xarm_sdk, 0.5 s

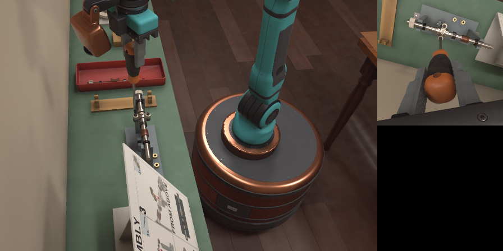R 629 211 1181, 0 0 -100, -34 94 0, 31. Camera 783 827 1684, -29 -59 -75, -93 36 8
arm.set_servo_cartesian([628.8, 210.7, 1181.3, -179.9, 0.2, -159.9])
arm.set_gripper_position(242)

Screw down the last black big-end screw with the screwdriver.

arm.set_servo_cartesian([631.6, 208.6, 1181.4, -180.0, 0.3, -90.3])
arm.set_gripper_position(1)
